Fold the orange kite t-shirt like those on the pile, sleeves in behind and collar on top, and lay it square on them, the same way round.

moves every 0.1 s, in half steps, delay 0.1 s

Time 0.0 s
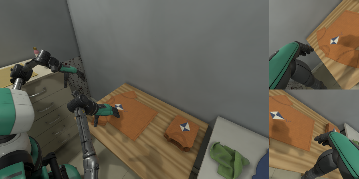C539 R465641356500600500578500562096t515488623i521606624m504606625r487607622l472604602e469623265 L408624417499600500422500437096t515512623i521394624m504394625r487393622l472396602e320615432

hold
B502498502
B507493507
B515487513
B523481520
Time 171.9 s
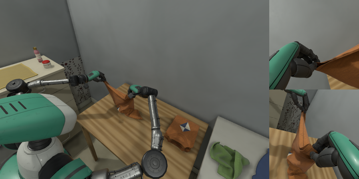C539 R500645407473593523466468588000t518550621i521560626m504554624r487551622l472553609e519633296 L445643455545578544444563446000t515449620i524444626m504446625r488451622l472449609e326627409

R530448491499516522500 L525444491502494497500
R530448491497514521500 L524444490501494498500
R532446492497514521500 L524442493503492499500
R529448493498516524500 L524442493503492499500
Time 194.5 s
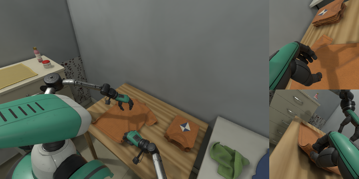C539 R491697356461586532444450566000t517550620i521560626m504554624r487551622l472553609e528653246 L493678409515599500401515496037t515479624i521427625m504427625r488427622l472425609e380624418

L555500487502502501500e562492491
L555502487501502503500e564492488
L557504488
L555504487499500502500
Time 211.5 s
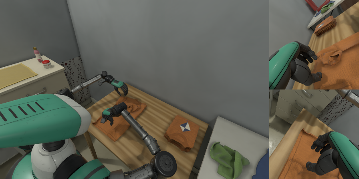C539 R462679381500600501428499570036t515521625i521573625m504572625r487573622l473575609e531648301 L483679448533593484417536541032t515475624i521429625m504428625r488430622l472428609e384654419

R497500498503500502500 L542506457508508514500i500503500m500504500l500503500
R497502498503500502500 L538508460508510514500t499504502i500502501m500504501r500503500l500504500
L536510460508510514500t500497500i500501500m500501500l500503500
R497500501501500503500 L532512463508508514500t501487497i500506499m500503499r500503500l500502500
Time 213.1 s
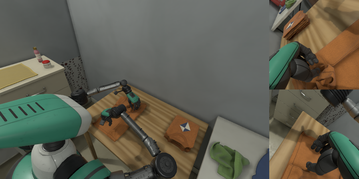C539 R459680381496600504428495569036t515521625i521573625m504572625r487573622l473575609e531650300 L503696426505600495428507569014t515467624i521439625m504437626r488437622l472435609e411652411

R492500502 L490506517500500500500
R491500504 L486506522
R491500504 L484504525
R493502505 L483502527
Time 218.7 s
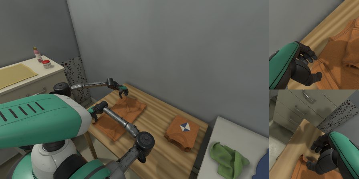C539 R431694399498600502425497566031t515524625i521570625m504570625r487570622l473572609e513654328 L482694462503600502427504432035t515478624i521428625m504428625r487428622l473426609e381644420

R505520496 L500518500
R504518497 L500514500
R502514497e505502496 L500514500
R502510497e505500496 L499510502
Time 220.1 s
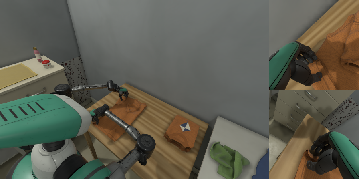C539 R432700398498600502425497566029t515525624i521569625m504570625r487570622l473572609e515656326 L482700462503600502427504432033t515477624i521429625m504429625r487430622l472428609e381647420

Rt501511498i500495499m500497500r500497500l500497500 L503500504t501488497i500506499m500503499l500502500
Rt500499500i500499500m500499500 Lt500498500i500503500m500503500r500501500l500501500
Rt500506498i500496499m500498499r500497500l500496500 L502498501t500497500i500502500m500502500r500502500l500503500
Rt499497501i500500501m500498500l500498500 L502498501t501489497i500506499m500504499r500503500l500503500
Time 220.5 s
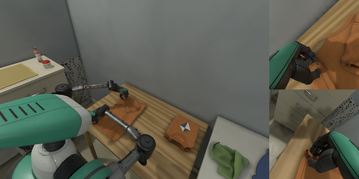C539 R432700398498600502425497566020t516531623i521566625m504567625r487566622l473569609e515656326 L483700463503600502427504432021t516470623i521434625m504432625r487433622l472431609e382647420

Rt500502500i500499500m500499500r500496500l500496500 L502498501t500500501i500503500m500503500
Rt501511497i499494498m500497499 L502500501t500499500i500501500m500501500
R501500498t500500501i500497500m500497500r500498500l500498500 L501500503t500492498i500505499m500503500
Rt499498502i500498501m500496501r500499500l500499500 Lt499502502i500502501m500503501r500501500l500502500
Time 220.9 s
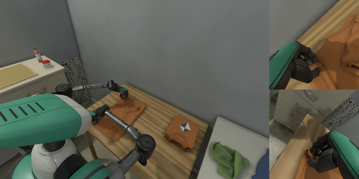C539 R432700398498600502425497566010t516537622i521561624m504564624r487562622l473564609e515656326 L483700463503600502427504432015t516466623i521437625m504435625r487436622l472434609e383647420

Rt499494502i500502501m500500501r500499500l500499500 L502498501t500497500i500502500m500502500r500503500l500504500
R500498500t501512496i500494498m500497499r500496500l500496500 Lt499507502i500498501m500501500r500501500l500501500
Rt500501500i500499500m500499500r500499500l499500500
Rt500499501i500499501m500498500r500499500l500499500 Lt500503501i500501500m500502500r500501500l500501500
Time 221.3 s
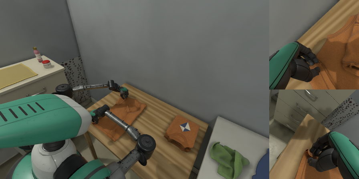C539 R433700398498600502425497566006t516539623i521559624m504561625r487560622l473562609e515656325 L484700464503600502427504432012t515465624i521439625m504438625r487438622l472437609e383647420

Rt500499500i500501500r500497500l500497500 Lt500497500i500501500m500501500r500504500l500504500
Rt501512496i500494498m500496499r500496500l500495500 L499498502t500499500r500501500l500501500
Rt500498500i500499500m500499500r500501500l500501500 Lt501495499i500502500m500501500r500504500l500504500
Ri500501501 Lt501489496i500506498m500503499r500504500
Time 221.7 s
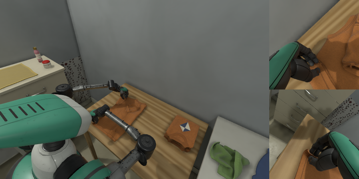C539 R433700398498600502425497566001t516542622i521557624m504559625r487557622l473559610e515656326 L484700464503600502427504432011t515465624i521439625m504439625r487440622l472438610e383647420

Rt499492503 Lt500499500i499500500m500500501r500502500l500501500
Lt500496499i500502500m500501500r500502500l500501500
L502500501t499505502i500497501m500499500r500499500l501500500
Lt500496499i500503499m500502499r500502500l500502500
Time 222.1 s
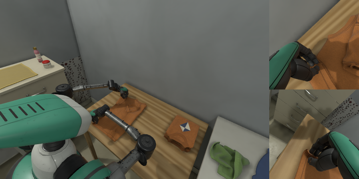C539 R433700398498600502425497566010t515534625i521559625m504559625r487560622l473562610e515656326 L484699464503600502427504432005t515461623i521442625m504440625r487443622l472441610e383647420

R501500498 Lt500503501i500499500m500501500r500500499l500500499
Lt501496499i500503500m500502500r500502500l500502500
Rt500504499r500495500l500495500 Lt500504502i500497501m500499501r500499500l500499500
Rt501510497i500497499m500499499r500494500l500494500 Lt500497499i500501500m500501500r500501500l500501500
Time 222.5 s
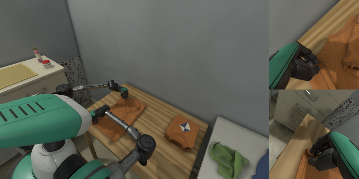C539 R433700397498600502425497566010t515534625i521559625m504559625r487560622l473562610e515656325 L484700464503600502427504432002t516460623i521443625m504442625r487445622l472442609e383647420

Rt500504499i500497500m500496500r500497500l500497500 L500498500t499503501i500500501r500499500l500499500
R500498500t501510497i500495498m500498499r500498500l500498500 Lt500497499i500502499r500502500l500502500
Rt502518493i499491497m500496499 Lt501489497i500506498m500503499
Rt503525488i499488494m500495497r500498500l500498500 L500498500t500501500i500501500m500499500r500501500l500501500
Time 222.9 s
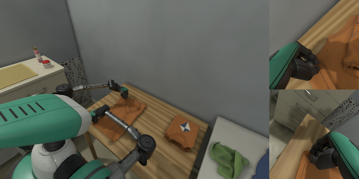C539 R433700398498600502425497566000t515541623i521556624m504557624r487555622l473557610e515656325 L484700464503600502427504432002t515460623i521444625m504442625r487445622l472443609e383647420

Rt503521490i499488495 Lt501495498i500504499m500501499r500502500l500502500
Rt503519491i500488495m500496498l500498500 Lt500506502i500499501m500501501r500498500l500498500
Rt503521490i500486495m501495498 Lt500499500i500501500m500501500r500501500l500501500
Rt504527485i499483493m501493497 Lt501489496i499506498m500503499
Rt505528485i498483493r500499500 Lt500499501i500503500m500503500r500505500l500505500
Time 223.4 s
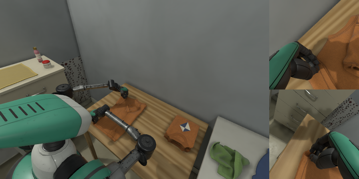C539 R433700398498600502425497566000t514545622i522556625m504556624r487554622l473555610e515656325 L484699464503600502427504432000t515457622i521446625m504444624r487446622l472444609e383647420

L500498500i500503501m500503501r500506500l501506500
Ri499482492 Lt500501502i500504500m500503501r500506500l501506500
Rt506528484m500492497l500499500 Lt500497500i500506499m500504500
Rr500499500 Lt500495500i500506498m500505500
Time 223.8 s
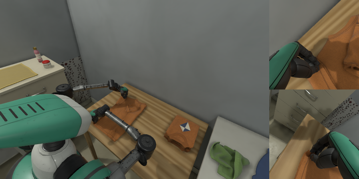C539 R433700398498600502425497566000t513545622i519557625m504556624r487553622l473555610e515656325 L484699464503600502427504432000t515458625i521448626m504448625r487453622l473451609e383647420

Lt500495500m500505500
Lt501491497i499506498m500502499
R501496498 L501496498t503476489i498514494m501505496
R502492497 L502490497t505462481i497522490m501510494
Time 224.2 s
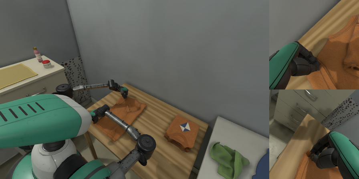C539 R433700398498600502425497566000t513545622i518557625m504556624r487552622l473554610e515656325 L484699464503600502427504432000t514457625i521448626m504451626r487453622l473451609e384647420

R505490496 L503484495t506462480i498524488m501512494
R505488496 L503482495
R505488496 L503482495t506466481
R502488497 L503482495i496523489
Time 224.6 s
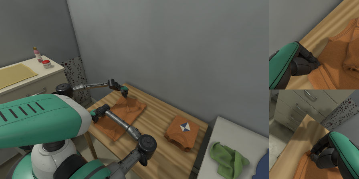C539 R434698397498600502425497566000t513545622i518557625m504556624r487552622l473554610e516656325 L485696464503600502427504432000t513451623i522449626m503451625r487453622l473451609e384646420

R502488497 L503484495t502506501i499501500m501498500r500496500l500496500
R502490497 L502488497
L501492498
L501496498t501495498i499504498m500501499
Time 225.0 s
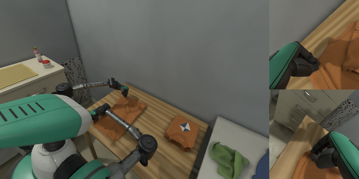C539 R434696396498600502425497566000t513545622i518557625m504556624r487552622l473554610e516655324 L485693463503600502427504432000t514457624i522448626m504450625r487450622l473448609e384645420

Lt502490497i499506498m500502499
Lt502493498i499504499
Lt501498499i500500499m501500500
Lt501499499
Li501500500
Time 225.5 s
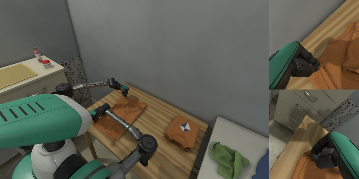C539 R434696396498600502425497566000t513545622i518557625m504556624r487552622l473554610e516655324 L485693463503600502427504432000t513457624i521450626m504450625r487449622l473447609e384645420

Lm500501500
hold
hold
Lt501498499i500499500
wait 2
Lt501497499i500498501
L497498501t501498499i501495501m500499499r500499500l500499500
L494500499499500502500t500500499i501496501m500498500r500498500l500498500
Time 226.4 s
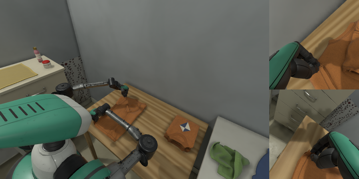C539 R434696396498600502425497566000t513545622i518557625m504556624r487552622l473554610e516655324 L485693463503600502427504432000t514459624i522450626m504450625r487449622l473447609e384645420

L492500498t500508500i501490501m500492500r500492500l500495500
L492500498t500504500i501494500m500496500r500496500l500496500
L494500499t501508501i500490500m500492500r500493500l499492500
L494502499t501502501i499494500m500498501r500498500l500496500
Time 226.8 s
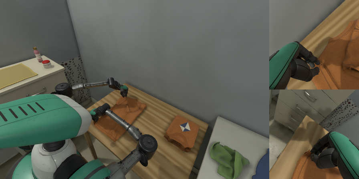C539 R434696396498600502425497566000t513545622i518557625m504556624r487552622l473554610e516655324 L484693462502600502427503432005t514464624i523444626m504444625r487443622l472442609e383645420

L494502499499500502500t501507500i499492499m500493500r500493500l500493500
L496502500t500502500i499498499m500497500r500497500l500497500
L496502500t500507500i500494499m500492500r500492500l500493500
L497502498t500502500i500498500m500497500r500497500l500497500
